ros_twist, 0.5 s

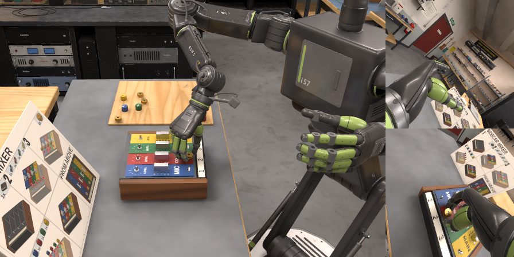R 434 -147 91, -1 1 -100, 98 21 -1, 26, tips 15 25 124, 23 67 125, 6 67 125, -10 40 66, -21 39 60. L 469 255 419, 63 -77 9, -76 -64 -13, 96, tips 15 12 123, 21 -106 124, 4 -106 125, -13 -107 122, -28 -104 102. Base. Camera 951 600 782, -48 -68 -55, -82 57 2

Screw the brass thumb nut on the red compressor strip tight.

right_twist: {linear: {x: -0.001, y: 0.001, z: 0.000}, angular: {x: 0.00, y: 0.00, z: 0.00}}
right_gripper: {position: 0.019}
right_thumb: {thumb_x: 0.000, thumb_y: 0.007, thumb_z: 0.002}
right_index: {index_x: 0.000, index_y: -0.004, index_z: 0.000}
right_middle: {middle_x: 0.000, middle_y: -0.004, middle_z: 0.000}
right_ring: {ring_x: 0.000, ring_y: 0.000, ring_z: 0.000}
right_little: {little_x: 0.000, little_y: 0.000, little_z: 0.000}
left_twist: {linear: {x: 0.000, y: 0.000, z: 0.000}, angular: {x: 0.00, y: 0.00, z: 0.00}}
left_gripper: {position: 0.096}
left_thumb: {thumb_x: 0.000, thumb_y: 0.000, thumb_z: 0.000}
left_index: {index_x: 0.000, index_y: 0.000, index_z: 0.000}
left_middle: {middle_x: 0.000, middle_y: 0.000, middle_z: 0.000}
left_ring: {ring_x: 0.000, ring_y: 0.000, ring_z: 0.000}
left_little: {little_x: 0.000, little_y: 0.000, little_z: 0.000}
cmd_vel: {linear: {x: 0.000, y: 0.000}, angular: {z: 0.000}}
